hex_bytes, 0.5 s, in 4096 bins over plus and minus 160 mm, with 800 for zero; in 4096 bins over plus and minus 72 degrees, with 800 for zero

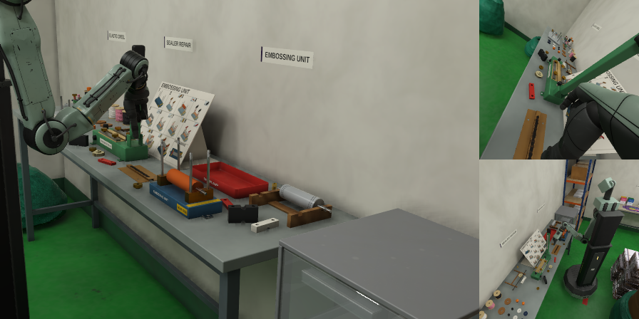R -344 380 1727, 9 100 1, -21 1 98, 65, tips 19 -1 149, 19 113 150, 8 53 90, -13 48 80. Base. Camera 534, 1 26 96, 100 -3 0

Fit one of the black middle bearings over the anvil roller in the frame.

B7EC6C8E17BD7BB5CB706800800800800800800800800800800800800800800800
